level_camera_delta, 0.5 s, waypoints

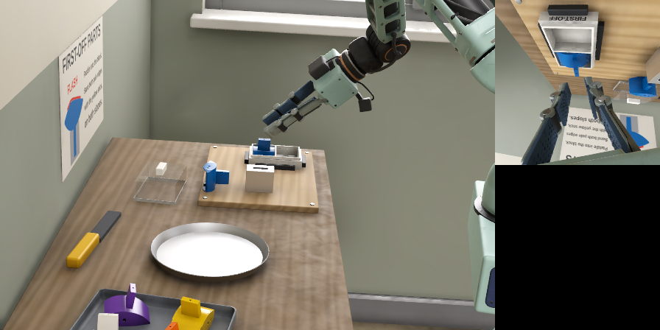R 81 505 1576, -71 68 18, 6 31 -95, 27. Base. Camera 1427, 2 36 93, 100 -5 0

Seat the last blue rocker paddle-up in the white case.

R483476459565430484523 B500500500
